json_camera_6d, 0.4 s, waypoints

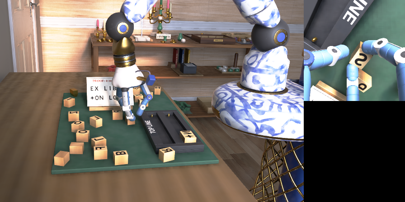R -54 37 949, 12 92 37, -95 22 -24, 25, tips 0 -17 143, 21 8 145, -21 8 145. Base. Camera 377, 5 -95 -32
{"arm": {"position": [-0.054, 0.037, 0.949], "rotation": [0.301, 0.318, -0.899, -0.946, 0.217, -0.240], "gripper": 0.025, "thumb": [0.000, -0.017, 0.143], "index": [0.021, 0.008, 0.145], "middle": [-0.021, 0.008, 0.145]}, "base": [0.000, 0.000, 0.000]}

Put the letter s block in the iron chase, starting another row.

{"arm": {"position": [-0.053, 0.015, 0.941], "rotation": [0.301, 0.318, -0.899, -0.946, 0.217, -0.240], "gripper": 0.010, "thumb": [0.000, -0.016, 0.143], "index": [0.011, 0.006, 0.142], "middle": [-0.012, 0.006, 0.142]}, "base": [0.000, 0.000, 0.000]}
